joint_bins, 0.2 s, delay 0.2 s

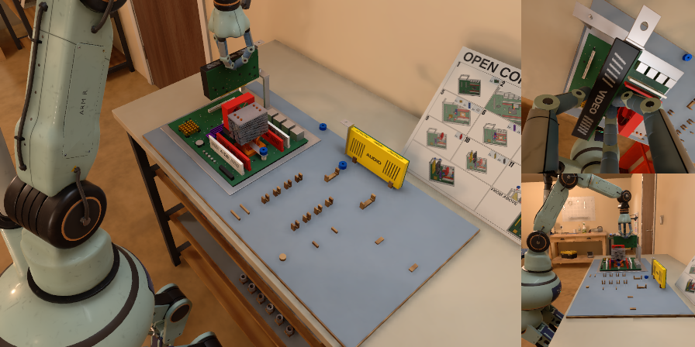R joints -21 15 86 -2 68 115, 465 184 191, 2 4 -100, -6 -100 -5, 20, tips 0 -35 146, 11 6 143, -1 6 145. Torso joints 208. Base. Camera -37 -581 726, 42 56 -71, 78 -63 -4

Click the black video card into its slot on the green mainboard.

129 132 135 128 116 128 9 128 128 128 128 128 128 128 128 128 128 128 128 128
